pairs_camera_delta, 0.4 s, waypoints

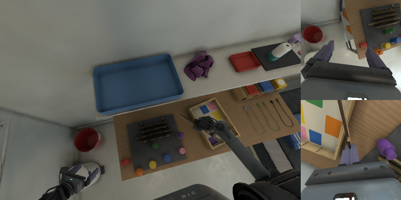R 337 186 914, 8 24 97, -57 81 -15, 4. L -336 370 666, 20 -11 97, 97 15 -18, 94. Base. Head -17 69. Camera 1036, 0 -36 -93

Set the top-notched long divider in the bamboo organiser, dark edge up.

R: position x=+136 y=-43 z=+25 rotation rx=-4.3 ry=+3.8 rz=+21.4 grip=-4 | L: position x=+0 y=+0 z=+0 | base forward=+0 left=+0 turn_left=+0.0 | head pan=+0.1 tilt=+0.0
